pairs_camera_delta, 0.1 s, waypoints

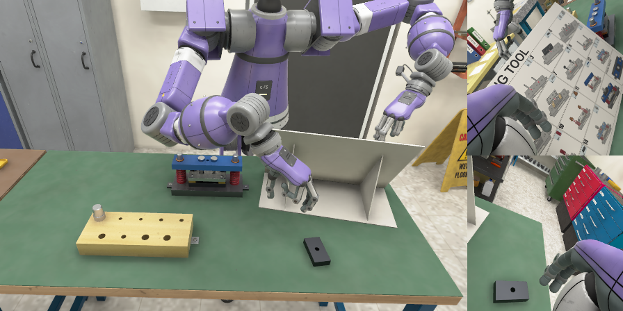R 124 99 711, -3 83 55, 91 26 -34, 65, tips 15 7 124, 24 86 126, 7 86 126, -10 40 66. L 448 -56 912, -3 84 55, 78 -32 54, 59, tips 15 -10 125, 24 -83 126, 6 -84 125, -10 -40 66. Base. Camera 632, 3 -84 -55

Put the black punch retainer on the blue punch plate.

R: position x=+18 y=+12 z=+4 rotation rx=-0.1 ry=-3.7 rz=-3.0 grip=+1 thumb thumb_x=+0 thumb_y=+0 thumb_z=+0 index index_x=+0 index_y=+0 index_z=+0 middle middle_x=+0 middle_y=+0 middle_z=+0 ring ring_x=+0 ring_y=+0 ring_z=+0 | L: position x=+1 y=+0 z=+0 grip=-1 thumb thumb_x=+0 thumb_y=+0 thumb_z=+0 index index_x=+0 index_y=+0 index_z=+0 middle middle_x=+0 middle_y=+0 middle_z=+1 ring ring_x=+0 ring_y=+0 ring_z=+0 | base forward=-1 left=+0 turn_left=+0.0
